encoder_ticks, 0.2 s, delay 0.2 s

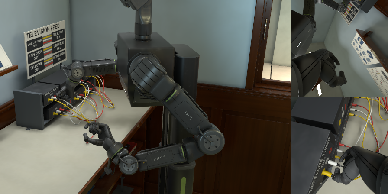R joints -37 54 29 105 50 -60 141, 382 -537 141, 77 24 -59, -35 -60 -72, 10, tips 15 23 91, 14 56 92, 6 37 62, -8 34 55, -18 33 50. L joints -49 10 1 126 -24 59 -43, 286 155 291, 91 3 41, 17 89 -43, 11, tips 14 -23 91, 14 -56 92, 6 -37 63, -8 -34 56, -18 -33 50. Torso joints 842. Base. Camera 345 1395 892, -20 -91 -36, -98 21 3
1627,2662,2375,3240,2616,1361,3657,10,15,23,91,14,56,92,6,37,62,-8,34,55,-18,33,50,1490,2163,2059,3484,1771,2714,1554,11,14,-23,91,14,-56,92,6,-37,63,-8,-34,56,-18,-33,50,842,0,0,2048

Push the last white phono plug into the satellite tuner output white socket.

1626,2660,2376,3241,2615,1363,3657,7,15,27,91,15,52,92,6,37,62,-8,34,55,-18,33,50,1490,2163,2059,3484,1771,2714,1555,11,14,-22,91,14,-55,92,6,-37,63,-9,-34,55,-17,-33,50,842,0,0,2048
